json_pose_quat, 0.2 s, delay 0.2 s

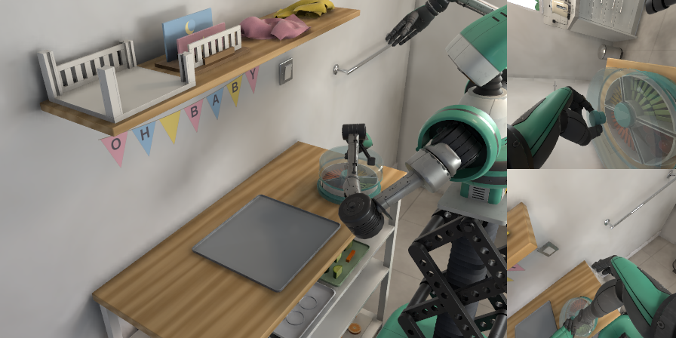R 403 -269 494, 33 73 -60, 66 -63 -41, 96, tips 15 -12 123, 21 106 124, 4 106 125, -13 107 122, -28 104 102. L 414 -2 147, 58 -21 -79, 34 94 -1, 15, tips 18 -26 124, 16 -67 126, 6 -45 62, -10 -43 56, -22 -42 51. Base. Camera -252 1417 1007, 53 -68 -51, -80 -59 -4
{"right": {"position": [0.403, -0.269, 0.494], "rotation": [0.334, -0.852, -0.270, -0.298], "gripper": 0.096, "thumb": [0.015, -0.012, 0.123], "index": [0.021, 0.106, 0.124], "middle": [0.004, 0.106, 0.125], "ring": [-0.013, 0.107, 0.122], "little": [-0.028, 0.104, 0.102]}, "left": {"position": [0.414, -0.002, 0.147], "rotation": [0.322, 0.162, 0.931, -0.059], "gripper": 0.015, "thumb": [0.018, -0.026, 0.124], "index": [0.016, -0.067, 0.126], "middle": [0.006, -0.045, 0.062], "ring": [-0.010, -0.043, 0.056], "little": [-0.022, -0.042, 0.051]}, "base": [0.000, 0.000, 0.000]}

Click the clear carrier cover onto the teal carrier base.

{"left": {"position": [0.413, -0.002, 0.145], "rotation": [0.323, 0.163, 0.931, -0.060], "gripper": 0.000, "thumb": [0.020, -0.064, 0.107], "index": [0.022, -0.028, 0.107], "middle": [0.006, -0.045, 0.063], "ring": [-0.011, -0.043, 0.056]}}
